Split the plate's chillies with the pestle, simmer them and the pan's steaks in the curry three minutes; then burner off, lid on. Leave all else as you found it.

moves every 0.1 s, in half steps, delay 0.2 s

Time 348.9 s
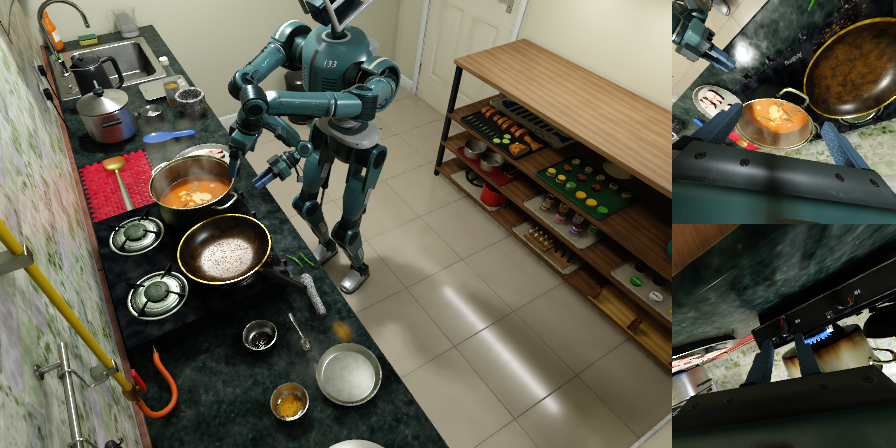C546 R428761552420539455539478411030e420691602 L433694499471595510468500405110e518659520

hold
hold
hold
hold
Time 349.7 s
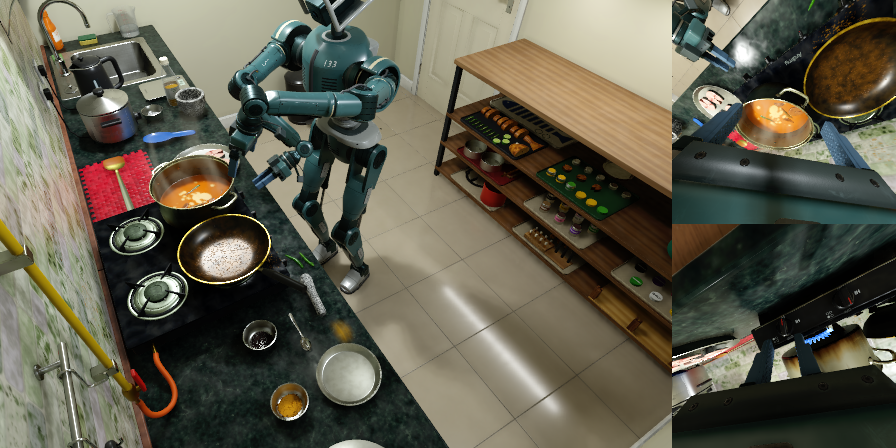C546 R428761552420539455539478411030e420691602 L433694499471595510468500405110e518659520

hold
hold
hold
hold
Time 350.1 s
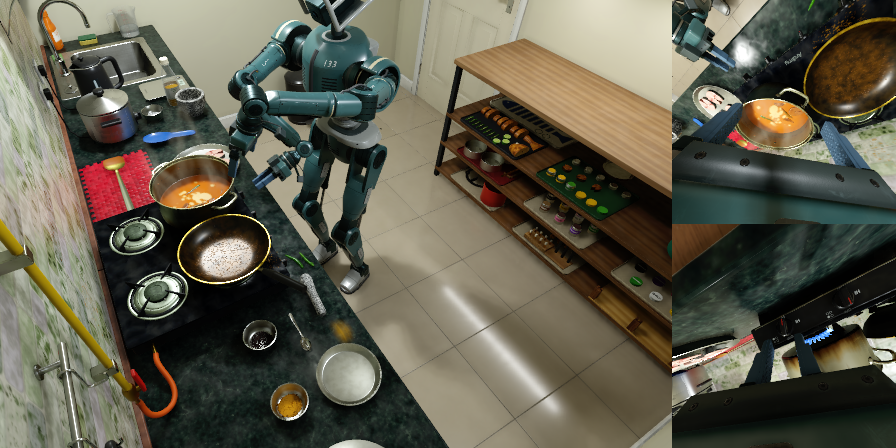C546 R428761552420539455539478411030e420691602 L433694499471595510468500405110e518659520

hold
hold
hold
hold
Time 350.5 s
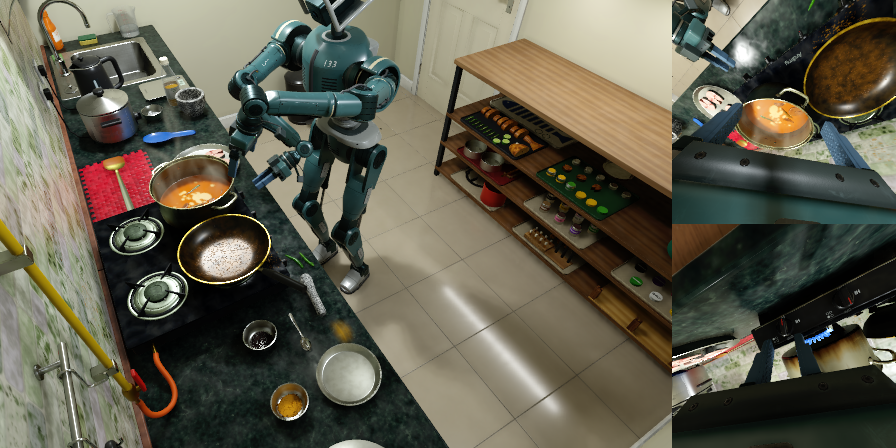C546 R428761552420539455539478411030e420691602 L433694499471595510468500405110e518659520

hold
hold
hold
hold
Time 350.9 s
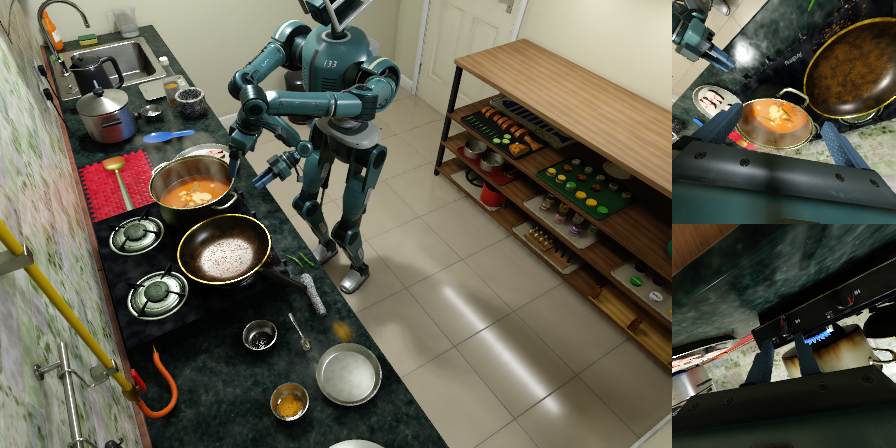C546 R428761552420539455539478411030e420691602 L433694499471595510468500405110e518659520

hold
hold
hold
hold
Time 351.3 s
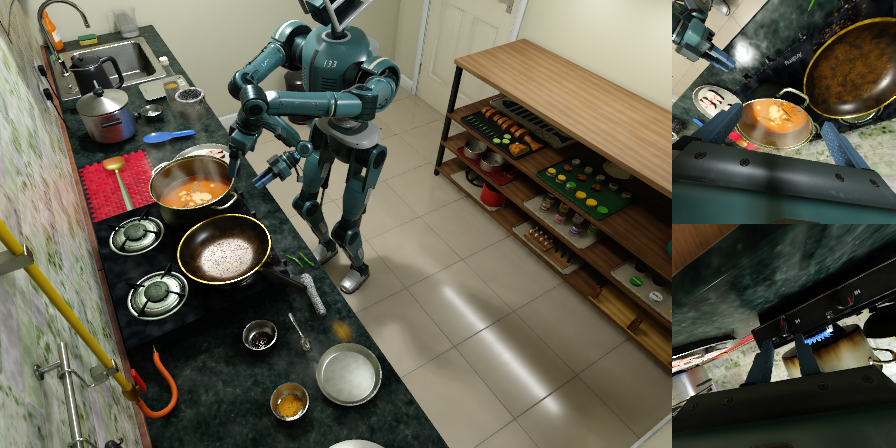C546 R428761552420539455539478411030e420691602 L433694499471595510468500405110e518659520

hold
hold
hold
hold
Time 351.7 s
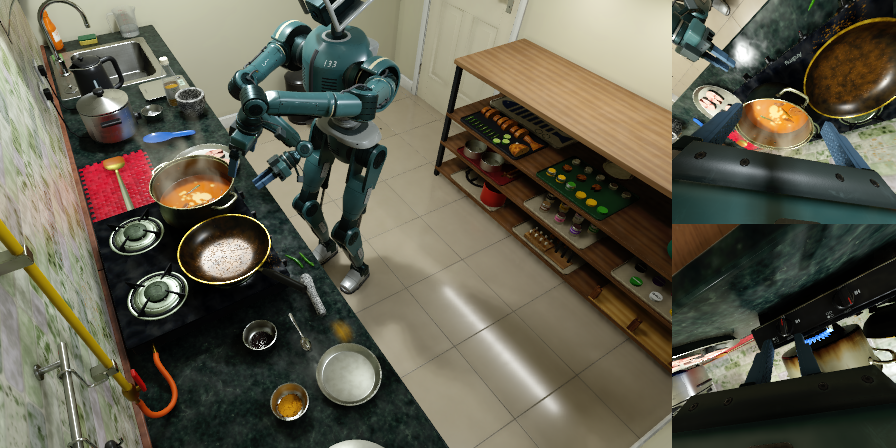C546 R428761552420539455539478411030e420691602 L433694499471595510468500405110e518659520

hold
hold
hold
hold
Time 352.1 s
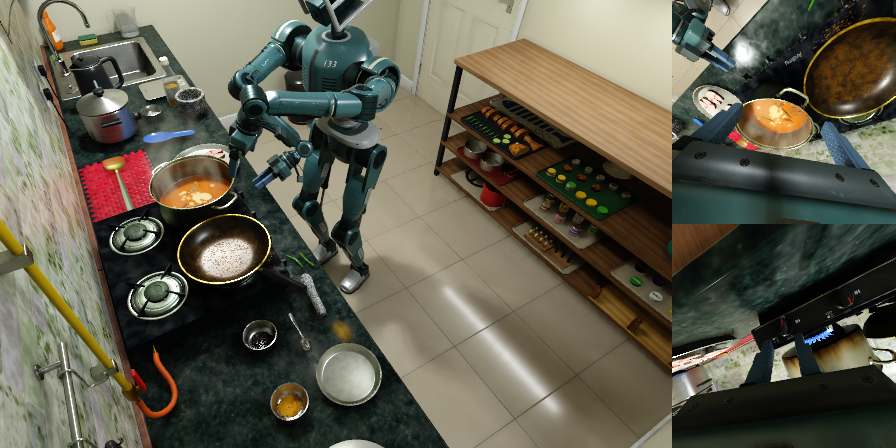C546 R428761552420539455539478411030e420691602 L433694499471595510468500405110e518659520

hold
hold
hold
hold
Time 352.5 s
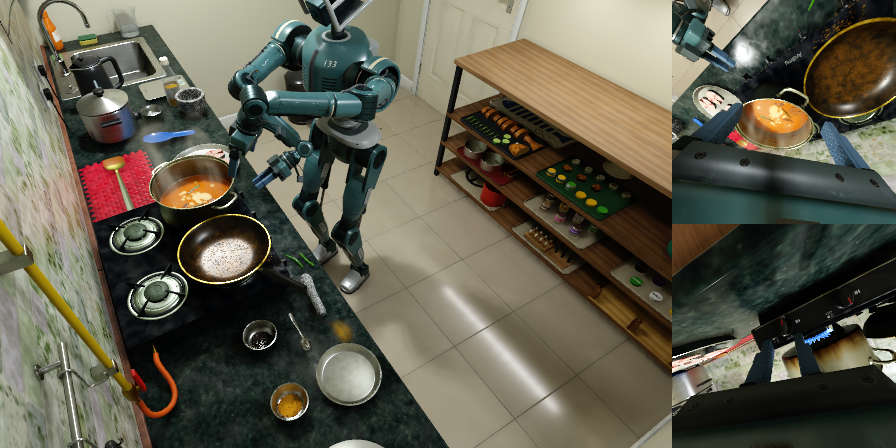C546 R428761552420539455539478411030e420691602 L433694499471595510468500405110e518659520

hold
hold
hold
hold
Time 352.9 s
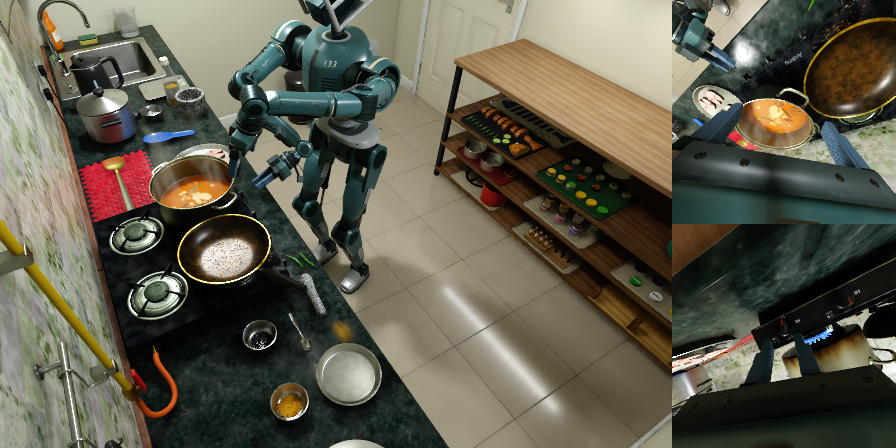C546 R428761552420539455539478411030e420691602 L433694499471595510468500405110e518659520

hold
hold
hold
hold
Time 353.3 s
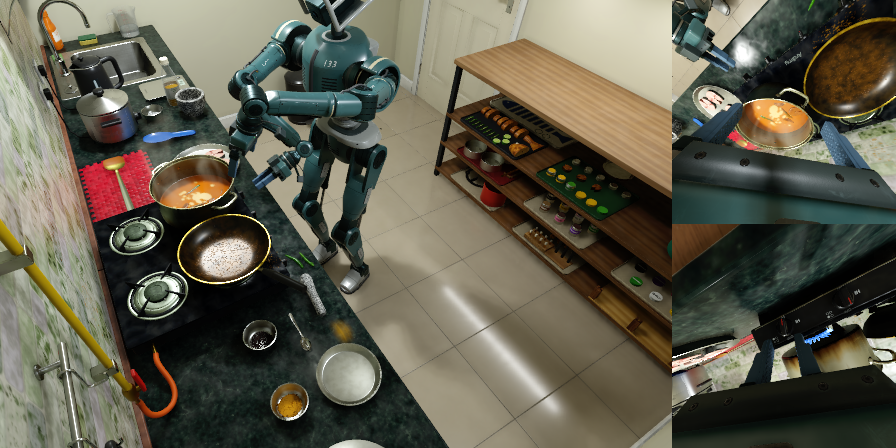C546 R428761552420539455539478411030e420691602 L433694499471595510468500405110e518659520

hold
hold
hold
hold
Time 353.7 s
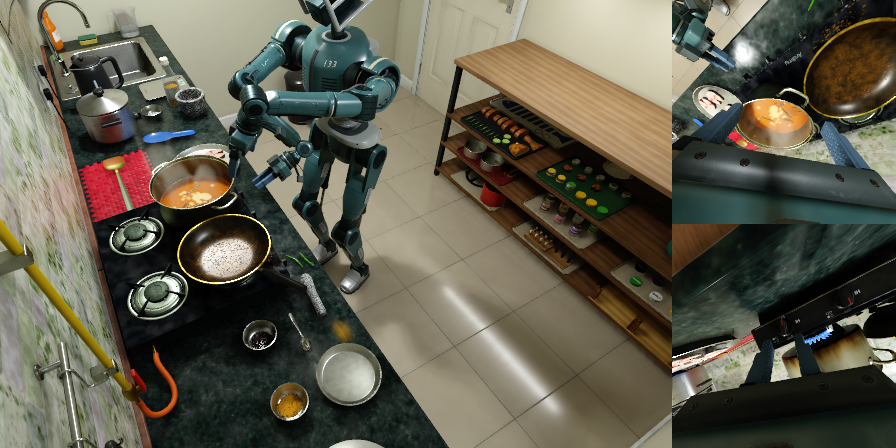C546 R428761552420539455539478411030e420691602 L433694499471595510468500405110e518659520

hold
hold
hold
hold
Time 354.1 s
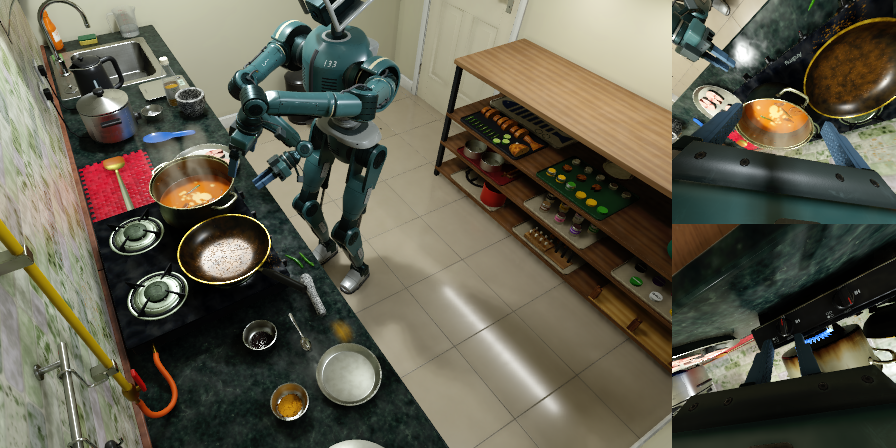C546 R428761552420539455539478411030e420691602 L433694499471595510468500405110e518659520

hold
hold
hold
hold
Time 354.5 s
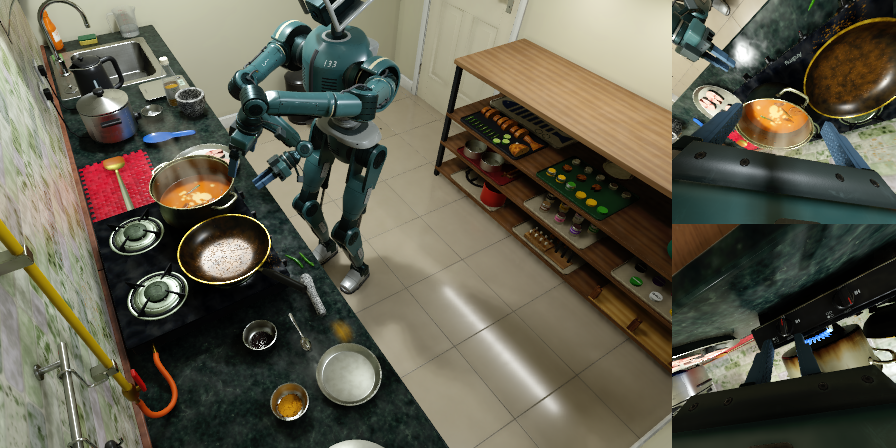C546 R428761552420539455539478411030e420691602 L433694499471595510468500405110e518659520

hold
hold
hold
hold
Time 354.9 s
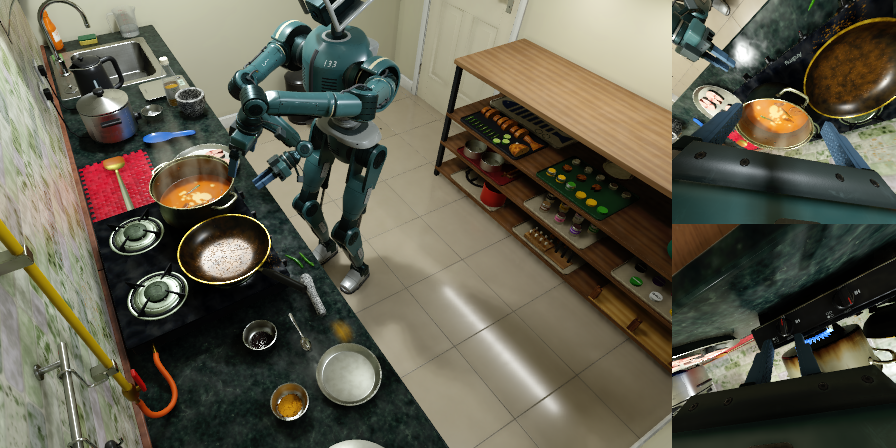C546 R428761552420539455539478411030e420691602 L433694499471595510468500405110e518659520

hold
hold
hold
hold
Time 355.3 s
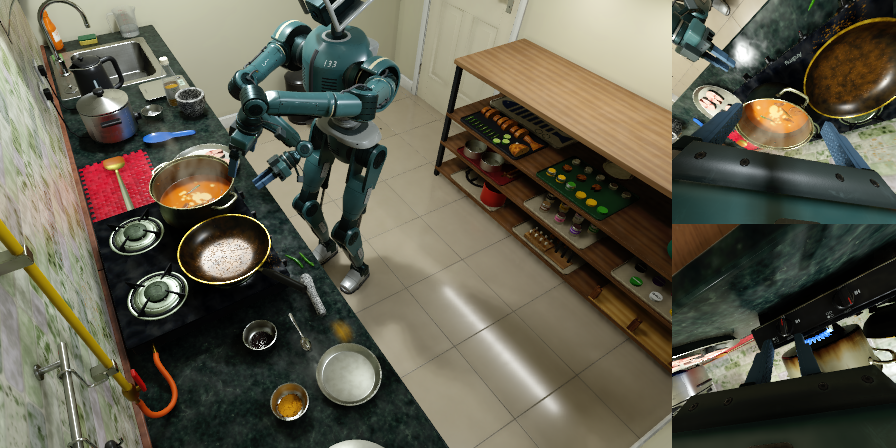C546 R428761552420539455539478411030e420691602 L433694499471595510468500405110e518659520

hold
hold
hold
hold
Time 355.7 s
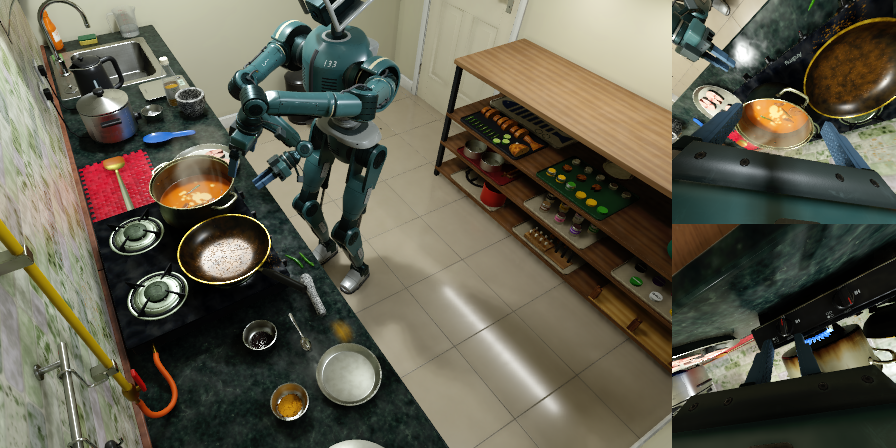C546 R428761552420539455539478411030e420691602 L433694499471595510468500405110e518659520

hold
hold
hold
hold
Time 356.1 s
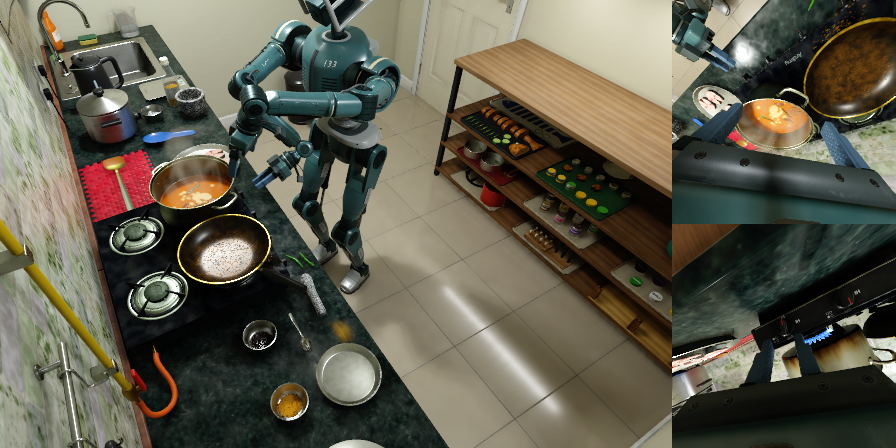C546 R428761552420539455539478411030e420691602 L433694499471595510468500405110e518659520

hold
hold
hold
hold
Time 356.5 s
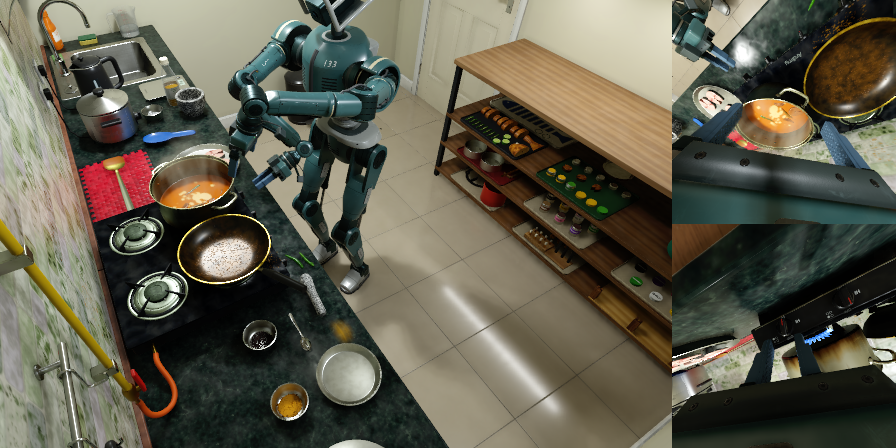C546 R428761552420539455539478411030e420691602 L433694499471595510468500405110e518659520

hold
hold
hold
hold
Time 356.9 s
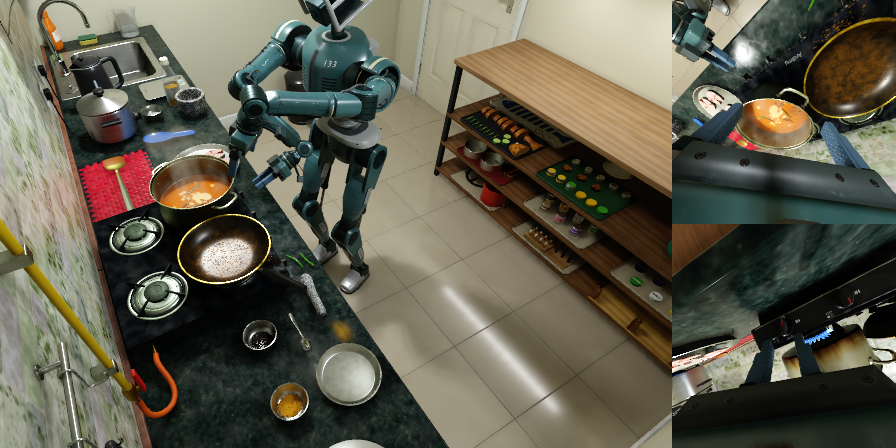C546 R428761552420539455539478411030e420691602 L433694499471595510468500405110e518659520

hold
hold
hold
hold
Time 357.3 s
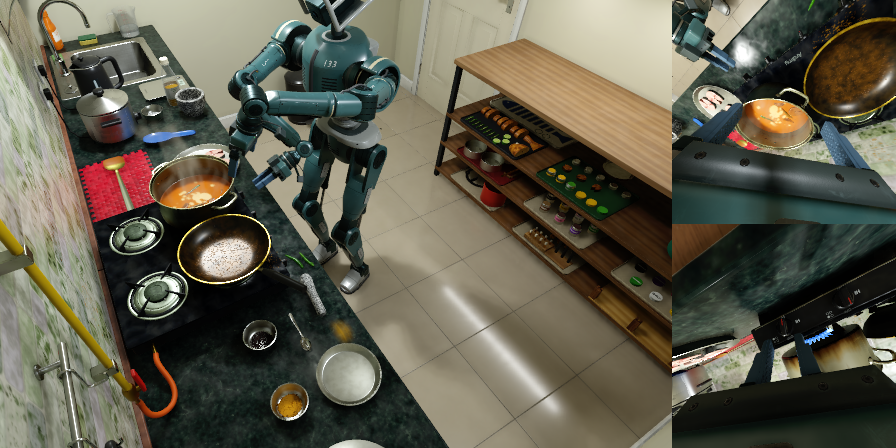C546 R428761552420539455539478411030e420691602 L433694499471595510468500405110e518659520

hold
hold
hold
hold
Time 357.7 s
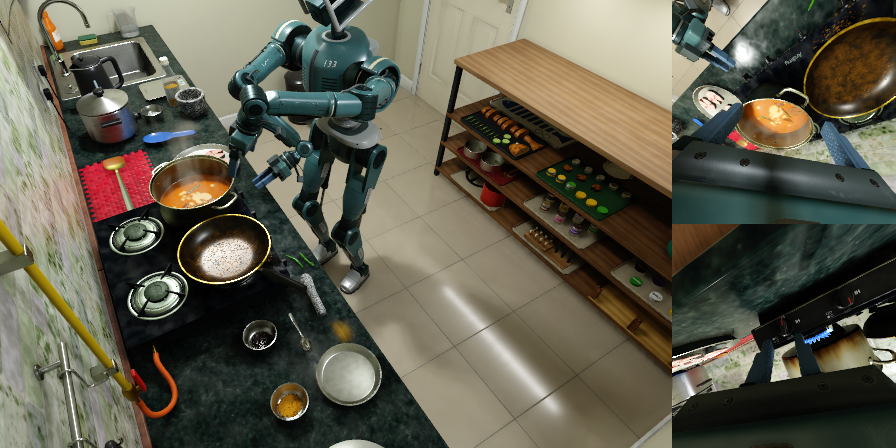C546 R428761552420539455539478411030e420691602 L433694499471595510468500405110e518659520

hold
hold
hold
hold
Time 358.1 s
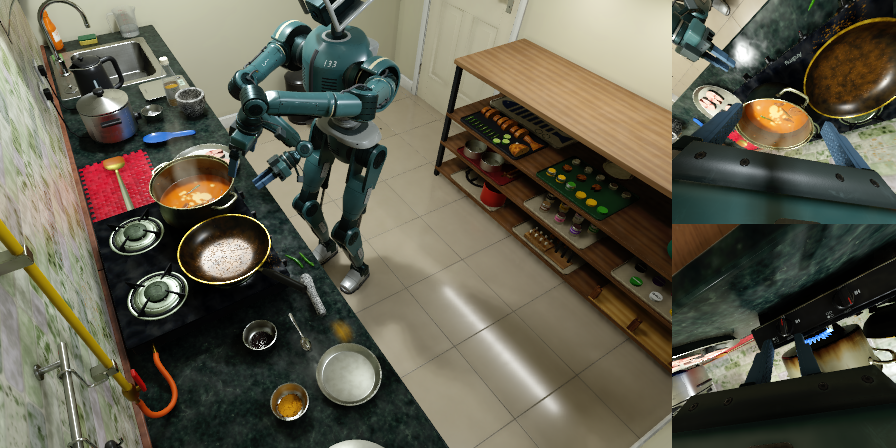C546 R428761552420539455539478411030e420691602 L433694499471595510468500405110e518659520

hold
hold
hold
hold
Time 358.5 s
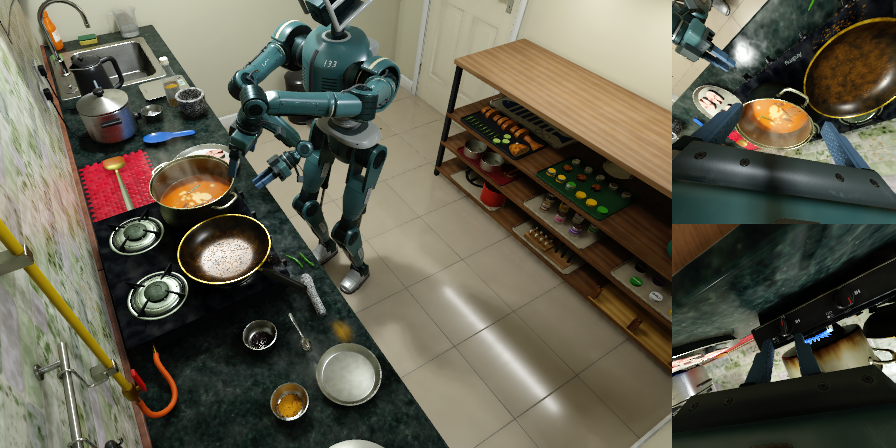C546 R428761552420539455539478411030e420691602 L433694499471595510468500405110e518659520

hold
hold
hold
hold
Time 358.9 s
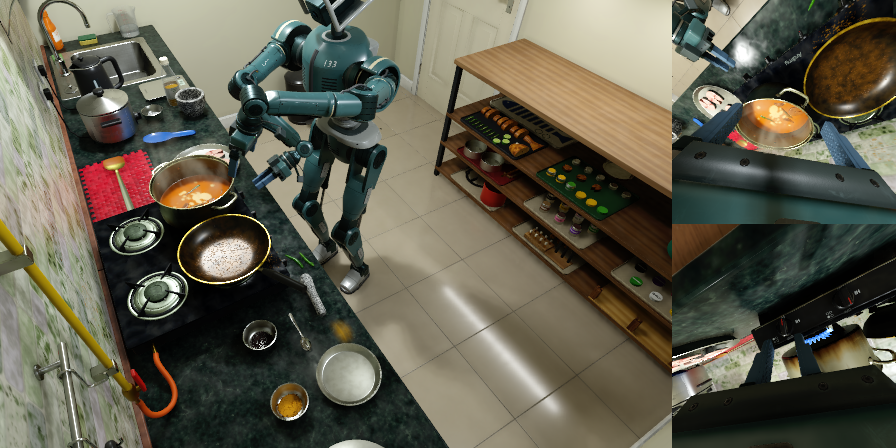C546 R428761552420539455539478411030e420691602 L433694499471595510468500405110e518659520

hold
hold
hold
hold
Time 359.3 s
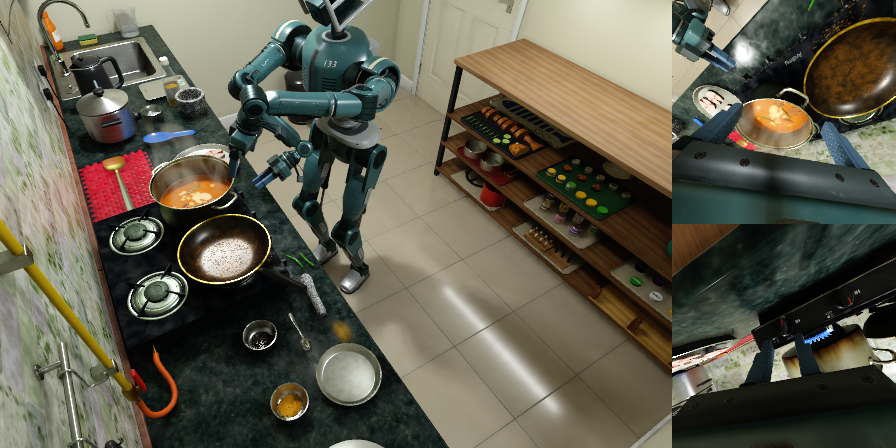C546 R428761552420539455539478411030e420691602 L433694499471595510468500405110e518659520

hold
hold
hold
hold
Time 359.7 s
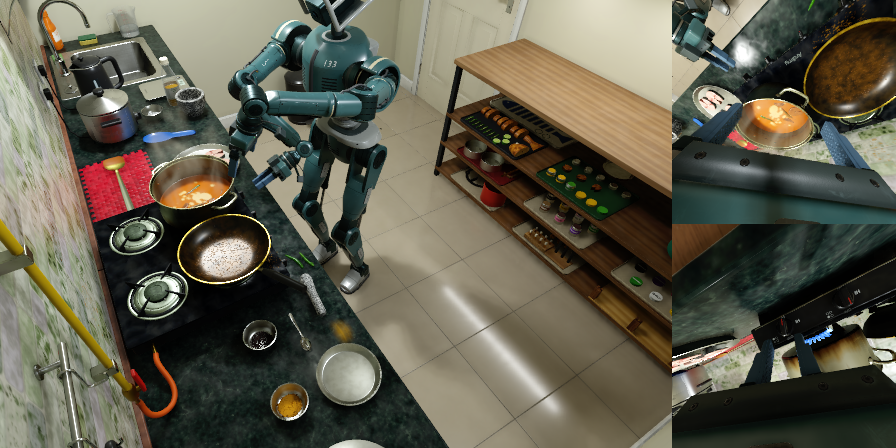C546 R428761552420539455539478411030e420691602 L433694499471595510468500405110e518659520

hold
hold
hold
hold
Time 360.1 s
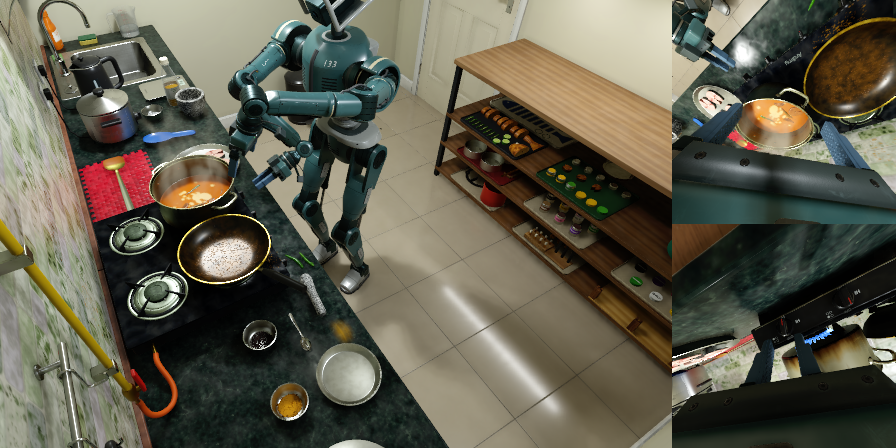C546 R428761552420539455539478411030e420691602 L433694499471595510468500405110e518659520

hold
hold
hold
hold
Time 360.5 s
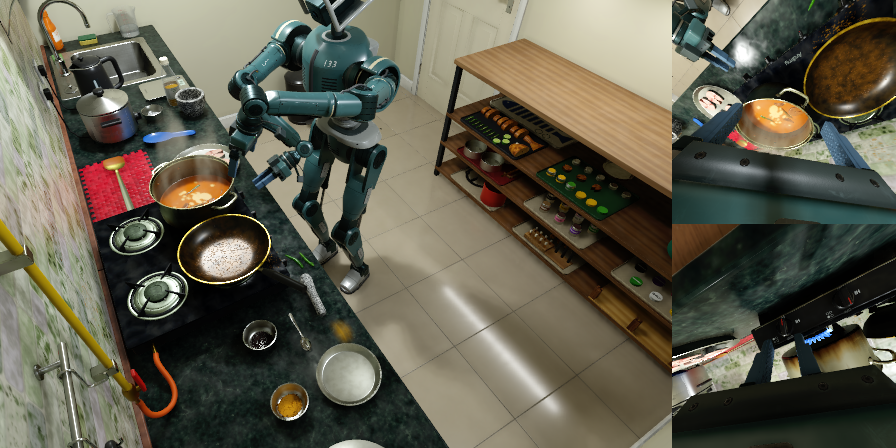C546 R428761552420539455539478411030e420691602 L433694499471595510468500405110e518659520

hold
hold
hold
hold
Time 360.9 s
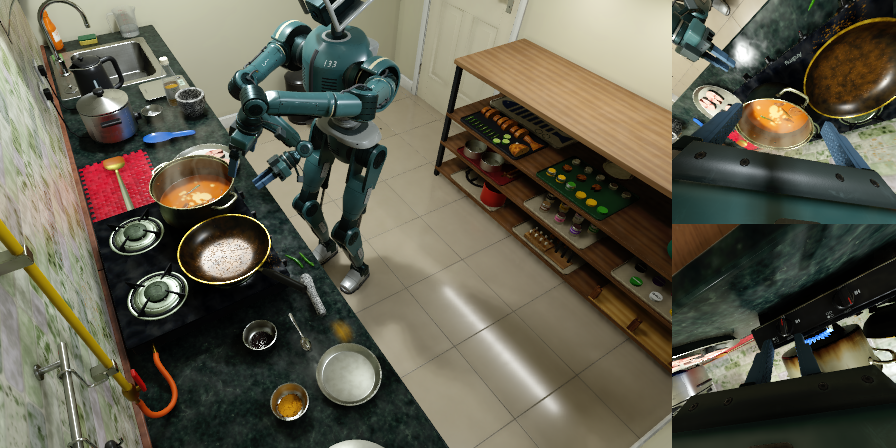C546 R428761552420539455539478411030e420691602 L433694499471595510468500405110e518659520

hold
hold
hold
hold
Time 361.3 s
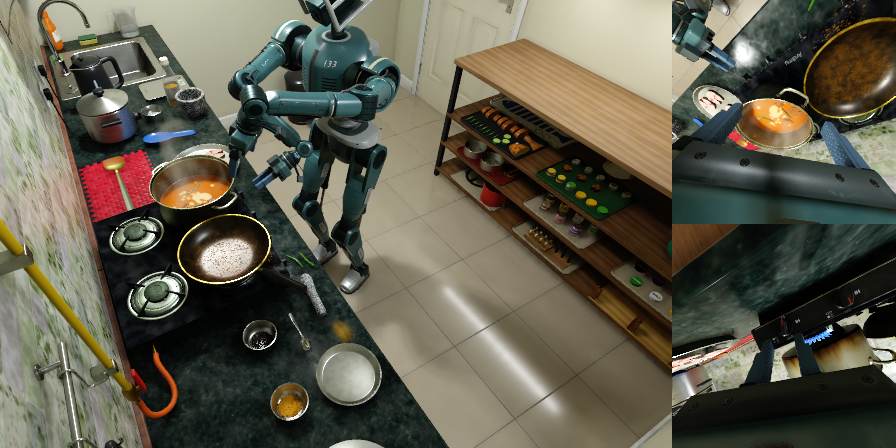C546 R428761552420539455539478411030e420691602 L433694499471595510468500405110e518659520

hold
hold
hold
hold
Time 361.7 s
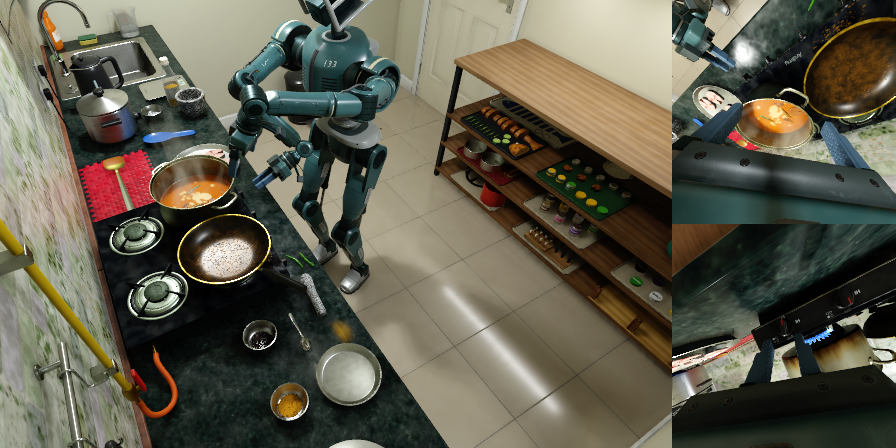C546 R428761552420539455539478411030e420691602 L433694499471595510468500405110e518659520

hold
hold
hold
hold
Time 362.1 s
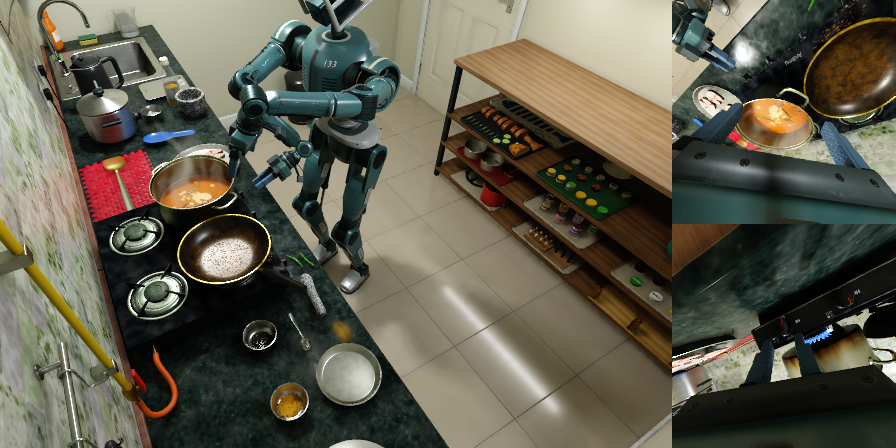C546 R428761552420539455539478411030e420691602 L433694499471595510468500405110e518659520

hold
hold
hold
hold
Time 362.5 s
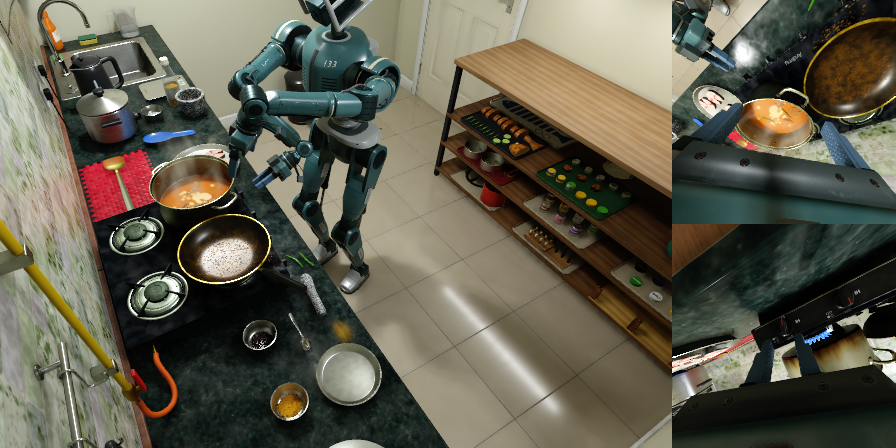C546 R428761552420539455539478411030e420691602 L433694499471595510468500405110e518659520

hold
hold
hold
hold
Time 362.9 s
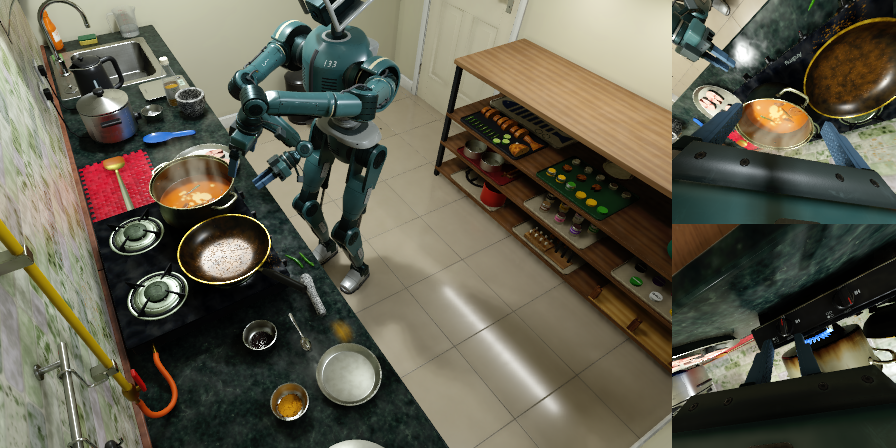C546 R428761552420539455539478411030e420691602 L433694499471595510468500405110e518659520

hold
hold
hold
hold
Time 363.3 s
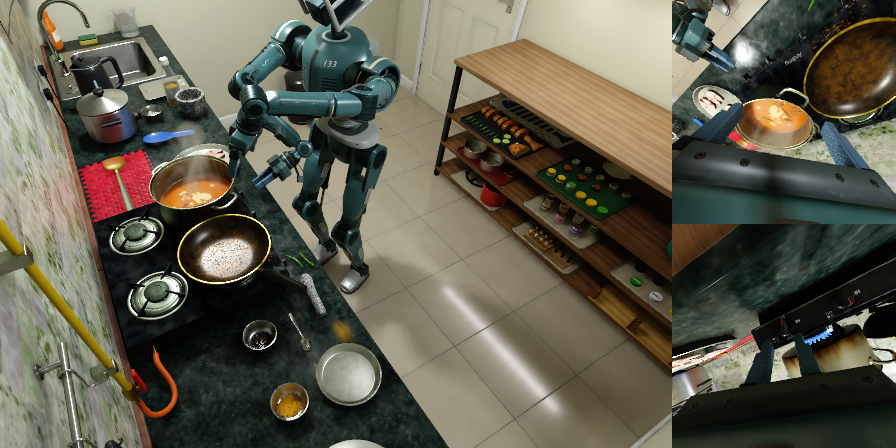C546 R428761552420539455539478411030e420691602 L433694499471595510468500405110e518659520

hold
hold
hold
hold
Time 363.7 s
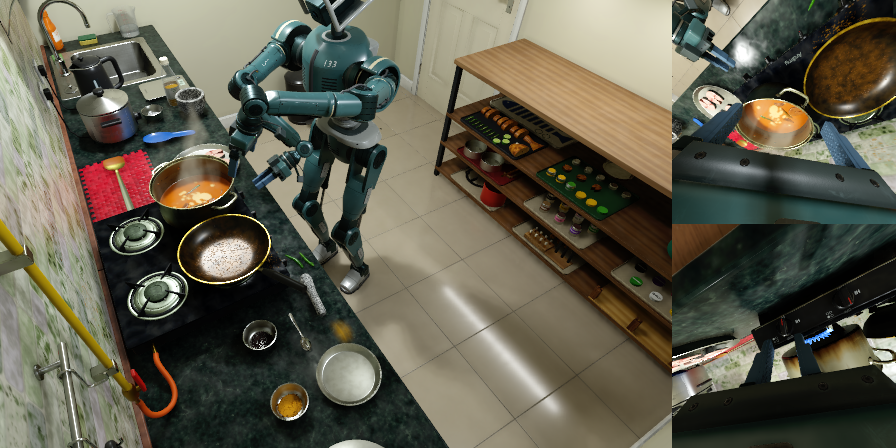C546 R428761552420539455539478411030e420691602 L433694499471595510468500405110e518659520

hold
hold
hold
hold
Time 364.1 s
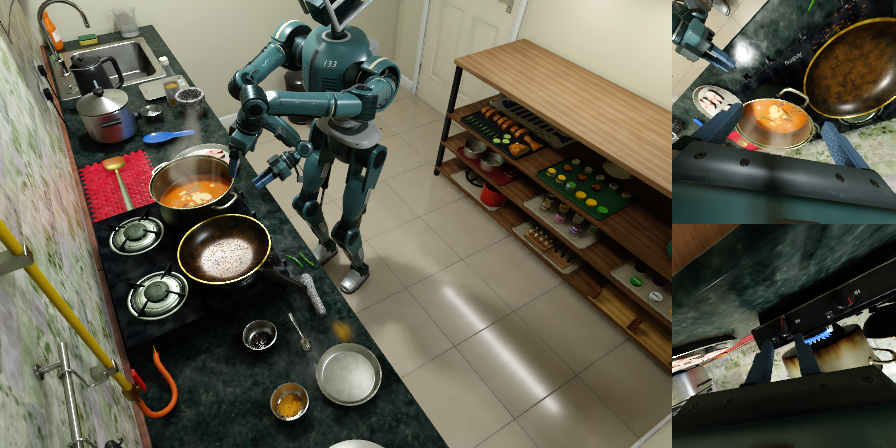C546 R428761552420539455539478411030e420691602 L433694499471595510468500405110e518659520

hold
hold
hold
hold
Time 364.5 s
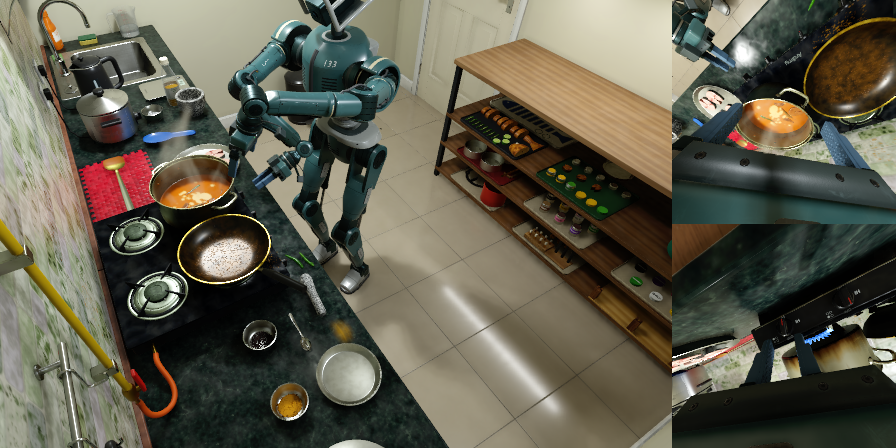C546 R428761552420539455539478411030e420691602 L433694499471595510468500405110e518659520

hold
hold
hold
hold
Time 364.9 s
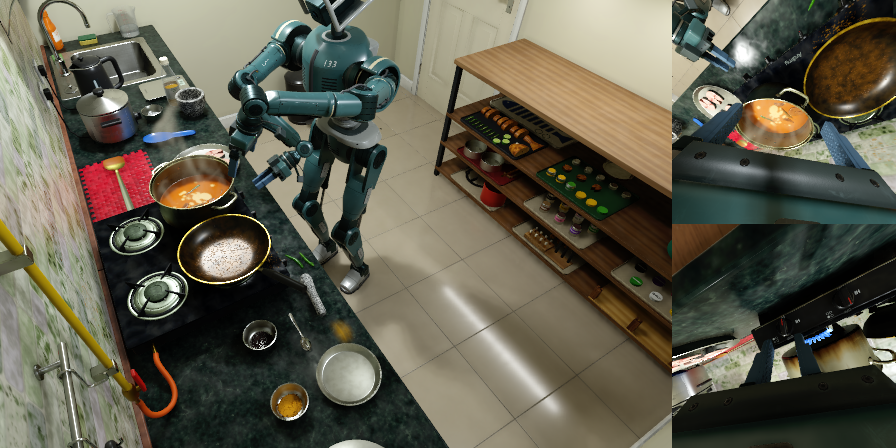C546 R428761552420539455539478411030e420691602 L433694499471595510468500405110e518659520

hold
hold
hold
hold
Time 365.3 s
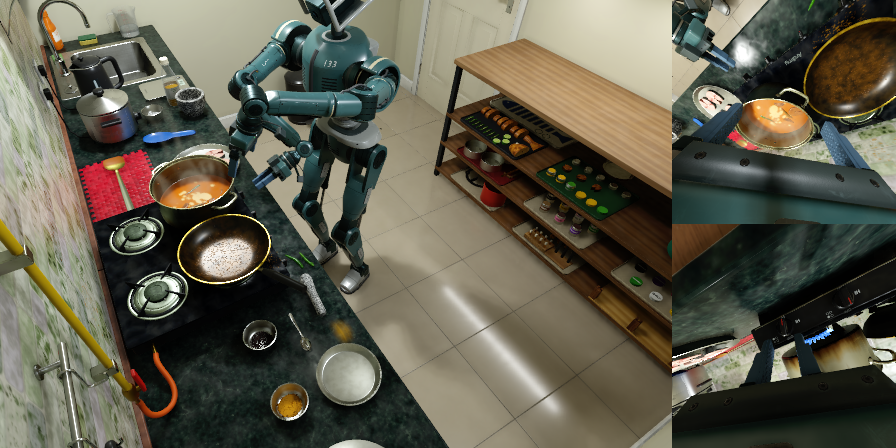C546 R428761552420539455539478411030e420691602 L433694499471595510468500405110e518659520

hold
hold
hold
hold
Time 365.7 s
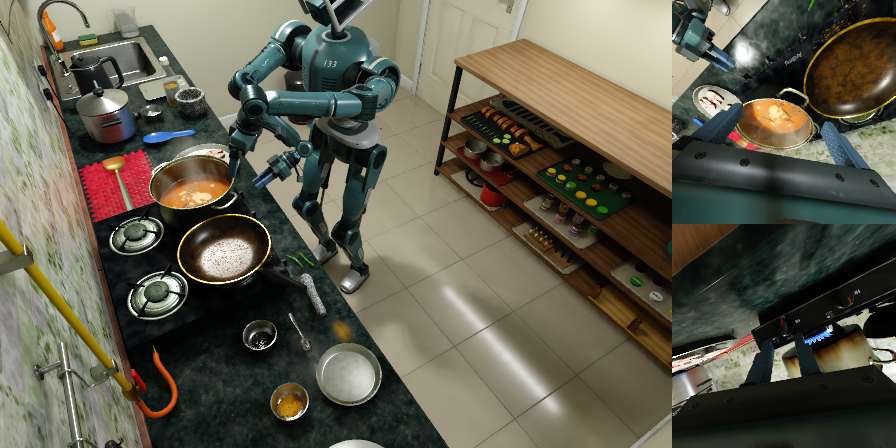C546 R428761552420539455539478411030e420691602 L433694499471595510468500405110e518659520

hold
hold
hold
hold
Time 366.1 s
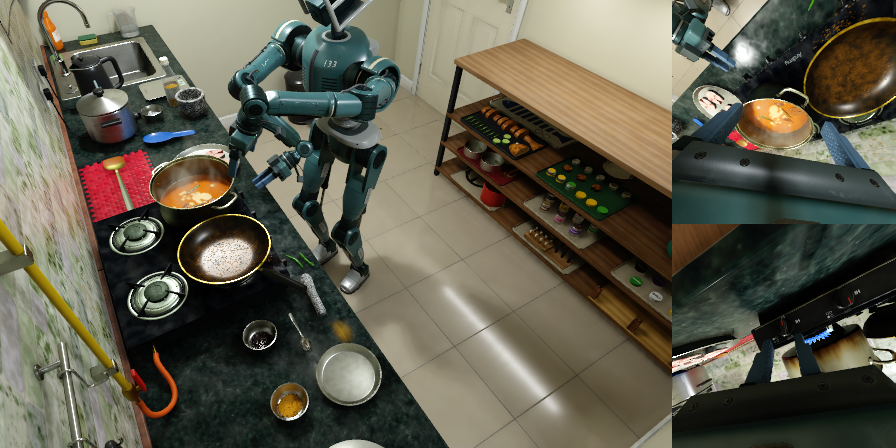C546 R428761552420539455539478411030e420691602 L433694499471595510468500405110e518659520

hold
hold
hold
hold
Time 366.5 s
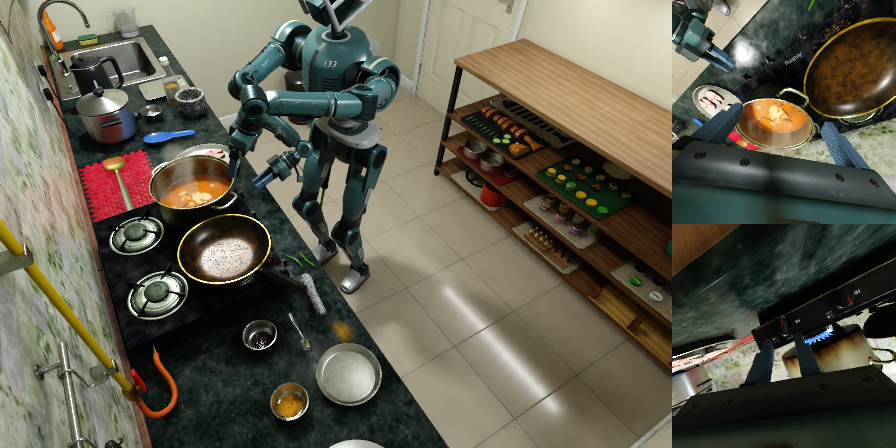C546 R428761552420539455539478411030e420691602 L433694499471595510468500405110e518659520

hold
hold
hold
hold
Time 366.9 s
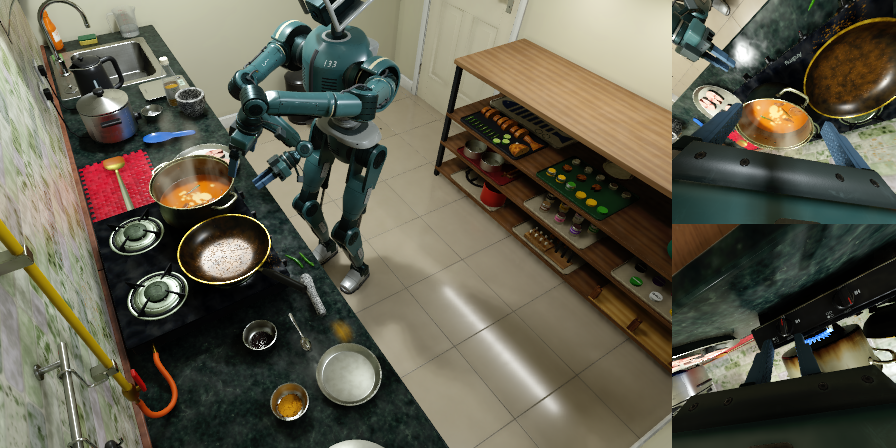C546 R428761552420539455539478411030e420691602 L433694499471595510468500405110e518659520

hold
hold
hold
hold
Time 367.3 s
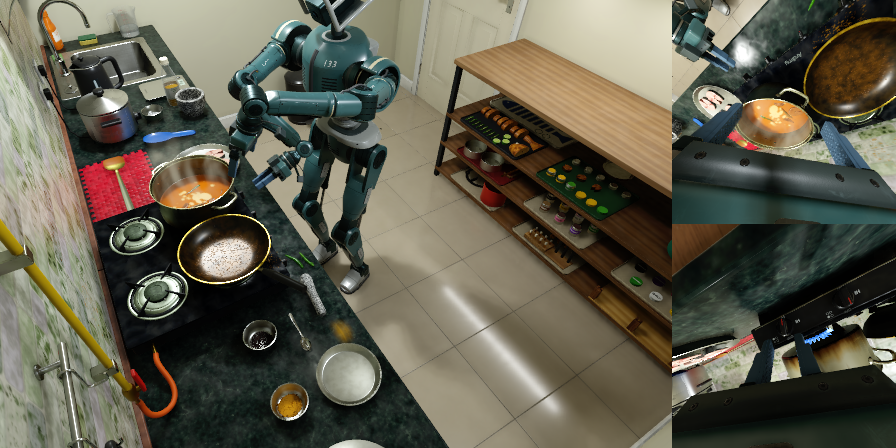C546 R428761552420539455539478411030e420691602 L433694499471595510468500405110e518659520

hold
hold
hold
hold
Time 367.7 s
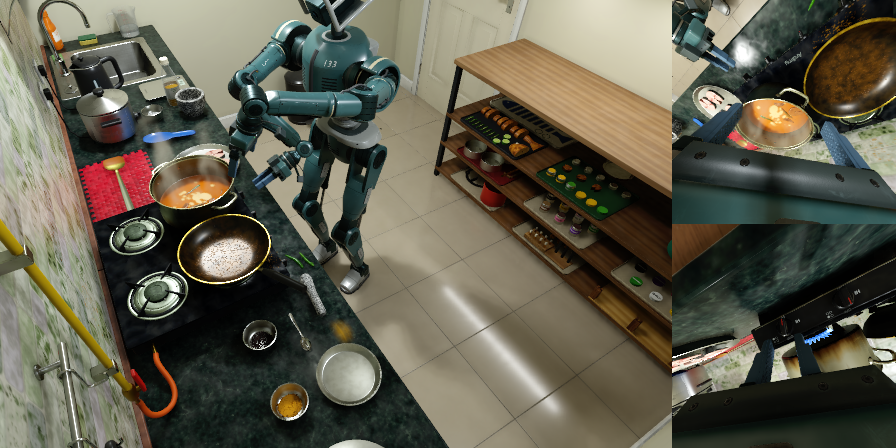C546 R428761552420539455539478411030e420691602 L433694499471595510468500405110e518659520

hold
hold
hold
hold
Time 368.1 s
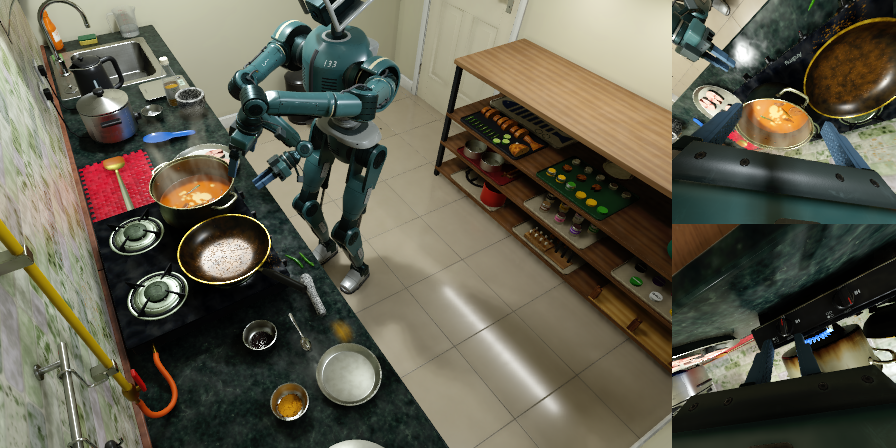C546 R428761552420539455539478411030e420691602 L433694499471595510468500405110e518659520

hold
hold
hold
hold
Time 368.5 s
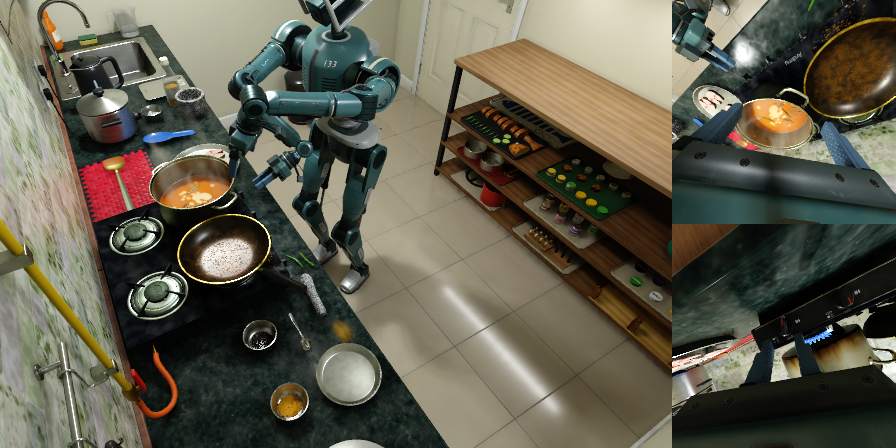C546 R428761552420539455539478411030e420691602 L433694499471595510468500405110e518659520

hold
hold
hold
hold
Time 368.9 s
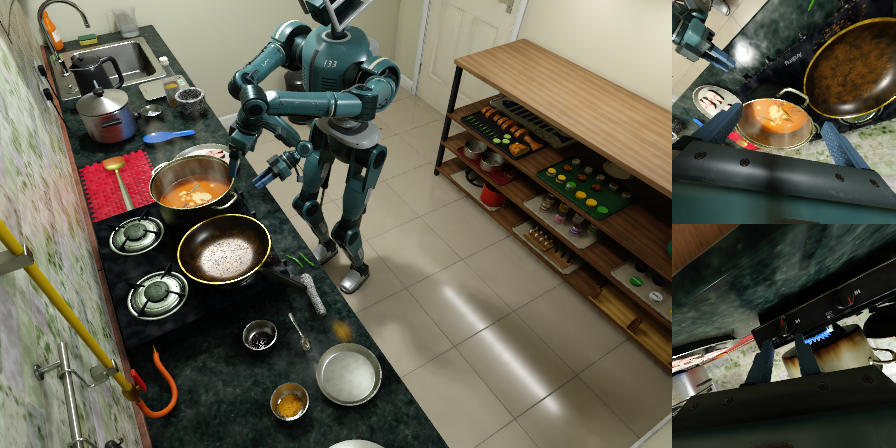C546 R428761552420539455539478411030e420691602 L433694499471595510468500405110e518659520

hold
hold
hold
hold
